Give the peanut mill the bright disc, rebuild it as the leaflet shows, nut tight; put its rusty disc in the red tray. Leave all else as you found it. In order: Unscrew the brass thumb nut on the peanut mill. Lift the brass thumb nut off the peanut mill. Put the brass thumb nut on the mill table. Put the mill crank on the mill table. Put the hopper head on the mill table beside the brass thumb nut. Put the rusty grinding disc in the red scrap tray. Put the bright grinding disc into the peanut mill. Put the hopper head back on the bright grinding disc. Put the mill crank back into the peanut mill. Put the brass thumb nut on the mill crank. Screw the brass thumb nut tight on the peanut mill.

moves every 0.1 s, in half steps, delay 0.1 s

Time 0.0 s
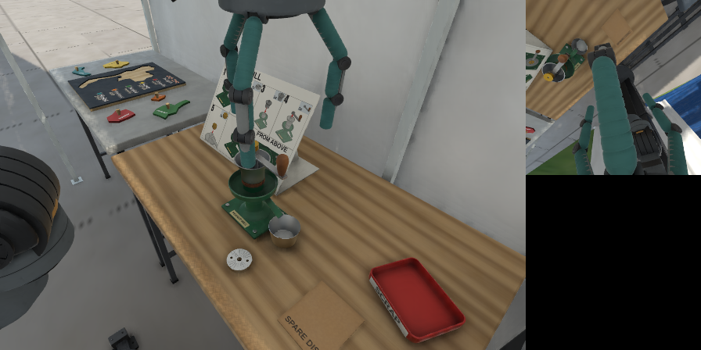C540 R505548327500600500563500422128e450484307

hold
B500495500
B500482500
B500466500
B500453500
B500449500
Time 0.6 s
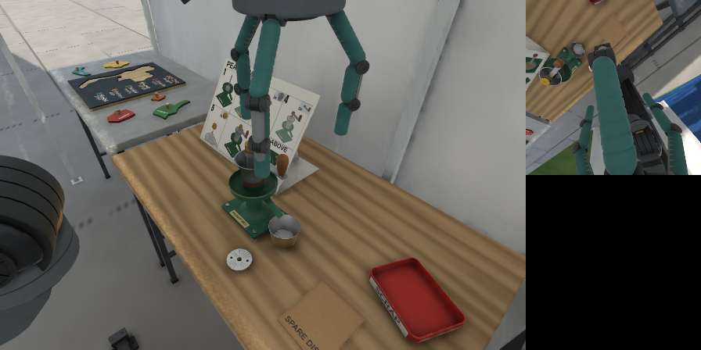C540 R510548320500600499563499422128e455484302

B500453501
B500466501
B500483500
hold
hold
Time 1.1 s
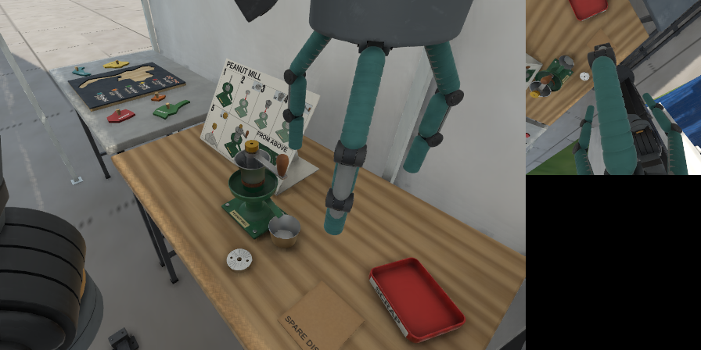C540 R523549305499600500563501422128e468484286

hold
hold
hold
hold
hold
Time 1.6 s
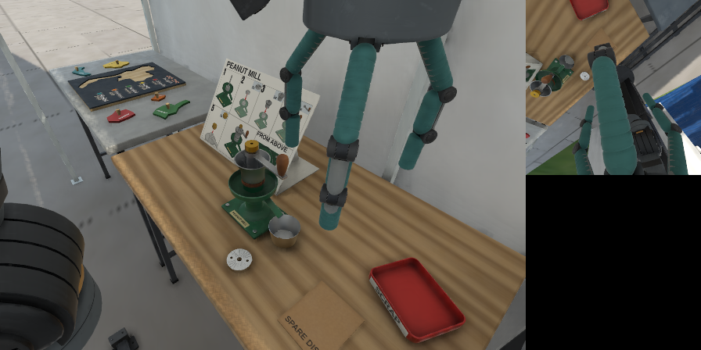C540 R522548306500600500563500422128e468484286

R494504516500522500460
R489512536500548500460
R481520561500564500460
R473524579500572500460
R467528594500582500460
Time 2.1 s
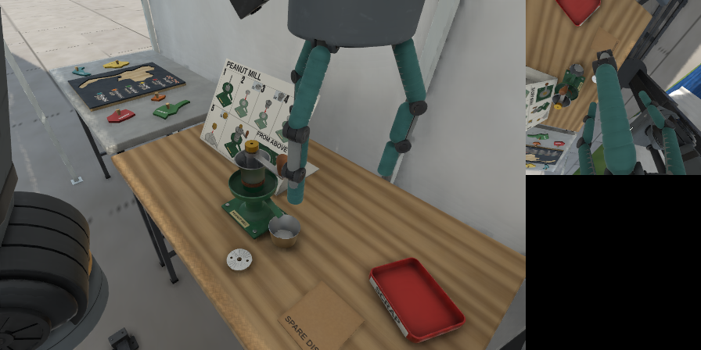C540 R520551313500600500537500407113e467484290

R466532598500590500460
R466534600500596500460
R468536599499600498460
R466536600501602498500
R464538599502606499500
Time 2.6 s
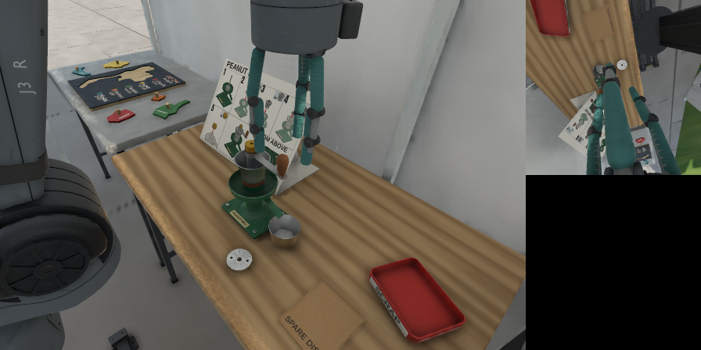C540 R511561342499600499447499415063e464484306

R466538598502604499500
R468542597501604498500
R468546597501600498500
R469548593502594499500
R472552588502588499500
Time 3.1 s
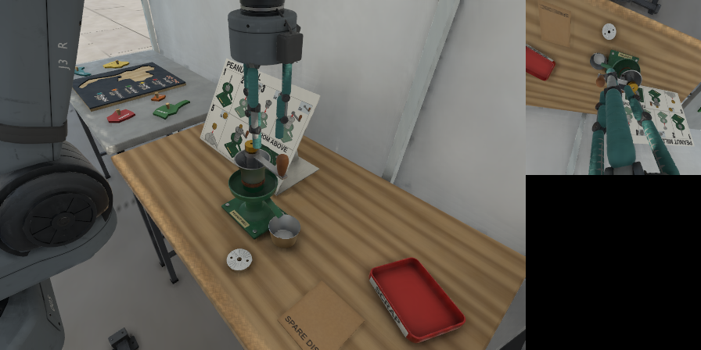C540 R502572368500600499400500494046e462486325

R474556581502582499500
R481554561501570498500e501520549
R489548538501558498500
R496540518502536499500
R501530504502516499500
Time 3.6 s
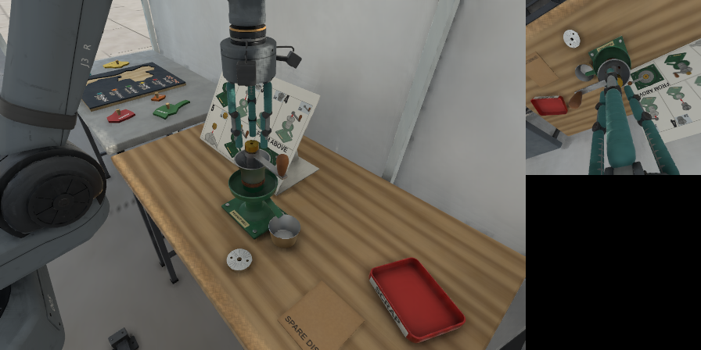C540 R496586385500600499417500556046e462492341

R500514500
hold
hold
R500500500500500500500
hold
R501502502
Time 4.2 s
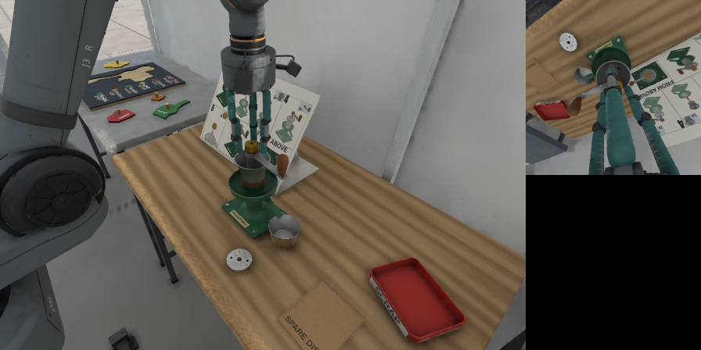C540 R496589385500600500419500559046e462493343

R501502502500500500472
hold
hold
hold
hold
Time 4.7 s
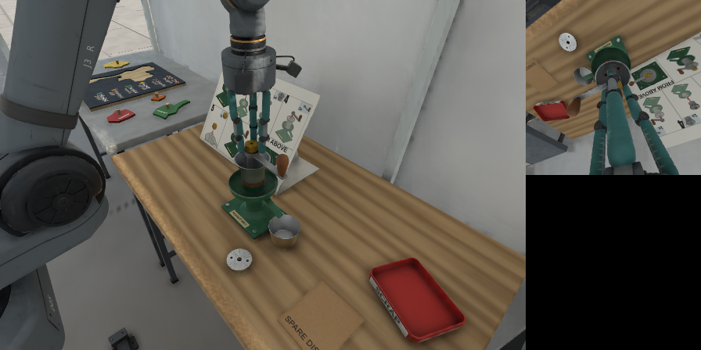C540 R496589385500600500419500559034e462493343

hold
hold
hold
R501500498500492500500
R501500498500456500500
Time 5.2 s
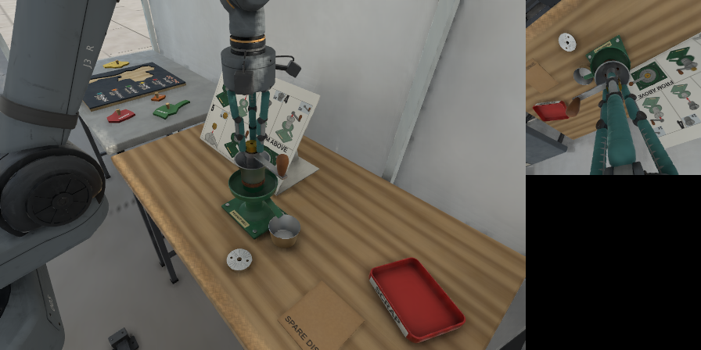C540 R496589385500600500419500559029e462493343

R503500497500414500500
R503500497500388500500
R504500499499380498500
R504500499499380498500
R504500499500380500500
